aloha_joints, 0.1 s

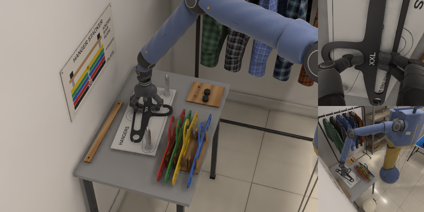R joints 20 91 -92 66 -20 23 127, 187 -1051 793, 0 0 -100, 70 -71 0, 36, tips 0 -30 159, 15 28 160, -15 29 161. Torso joints 928. Base. Camera 1211 302 2504, -45 -55 -71, -75 66 -3
[0.342, 1.583, -1.602, 1.153, -0.342, 0.400, 2.218, 0.24, 0.000, -0.030, 0.159, 0.015, 0.028, 0.160, -0.015, 0.029, 0.161, 0.928, 0.000, 0.000, 0.000]

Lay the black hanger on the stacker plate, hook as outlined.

[0.341, 1.582, -1.602, 1.152, -0.342, 0.401, 2.219, 0.21, 0.000, -0.027, 0.157, 0.015, 0.028, 0.159, -0.015, 0.027, 0.160, 0.928, 0.000, 0.000, 0.000]
